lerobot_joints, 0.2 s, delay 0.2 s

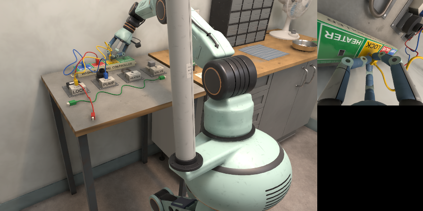R joints 8 53 45 39 80 -108, 648 61 862, 0 61 -80, -1 80 61, 7, tips 0 -4 142, 13 6 145, -14 6 146. Torso joints 161. Base. Camera -489 557 1317, 70 -49 -52, -56 -83 3
{"j1.pos": 7.8, "j2.pos": 53.0, "j3.pos": 44.7, "j4.pos": 39.1, "j5.pos": 80.0, "j6.pos": -108.4, "grip.pos": 5, "thumb_x.pos": 0.0, "thumb_y.pos": -4.1, "thumb_z.pos": 141.7, "index_x.pos": 13.4, "index_y.pos": 6.2, "index_z.pos": 145.4, "middle_x.pos": -14.4, "middle_y.pos": 5.9, "middle_z.pos": 145.9, "t1.pos": 161.1, "forward.pos": 0.0, "left.pos": 0.0, "turn_left.pos": 0.0}

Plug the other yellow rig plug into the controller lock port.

{"j1.pos": 7.7, "j2.pos": 53.4, "j3.pos": 45.0, "j4.pos": 38.9, "j5.pos": 79.5, "j6.pos": -108.5, "grip.pos": 2, "thumb_x.pos": 0.0, "thumb_y.pos": -0.2, "thumb_z.pos": 139.9, "index_x.pos": -14.6, "index_y.pos": -3.7, "index_z.pos": 127.4, "middle_x.pos": 14.7, "middle_y.pos": -3.1, "middle_z.pos": 127.9, "t1.pos": 160.9, "forward.pos": 0.0, "left.pos": -0.1, "turn_left.pos": 0.0}
